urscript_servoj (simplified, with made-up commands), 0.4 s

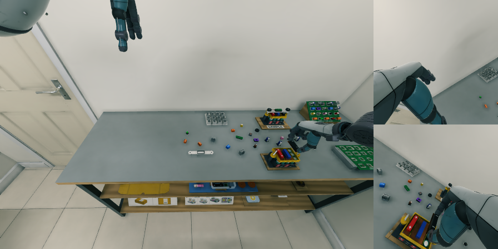R joints 68 96 -65 118 65 -38 33, 564 -521 144, 1 2 -100, 100 5 1, 26, tips 22 27 153, 22 90 154, 8 56 79. L joints 111 42 -50 113 69 -111 57, 655 159 553, 0 0 -100, -100 0 0, 119, tips 21 14 152, 30 -130 154, 6 -130 154. Torso joints 496. Base. Camera 187 -1 646, 72 -1 -70, -2 -100 0
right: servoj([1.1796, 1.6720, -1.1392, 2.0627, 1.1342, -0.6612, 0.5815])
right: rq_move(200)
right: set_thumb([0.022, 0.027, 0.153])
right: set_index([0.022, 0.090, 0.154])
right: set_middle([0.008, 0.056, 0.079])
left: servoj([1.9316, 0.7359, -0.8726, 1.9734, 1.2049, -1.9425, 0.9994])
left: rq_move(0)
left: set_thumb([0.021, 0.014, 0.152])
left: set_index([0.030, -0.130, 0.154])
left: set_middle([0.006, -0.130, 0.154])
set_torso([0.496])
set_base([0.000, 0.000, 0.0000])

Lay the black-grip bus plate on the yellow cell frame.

right: servoj([1.1482, 1.6810, -1.1780, 2.0493, 1.0366, -0.6160, 0.6872])
right: rq_move(232)
right: set_thumb([0.023, 0.038, 0.151])
right: set_index([0.024, 0.079, 0.152])
right: set_middle([0.008, 0.056, 0.078])
set_base([0.000, 0.000, 0.0001])
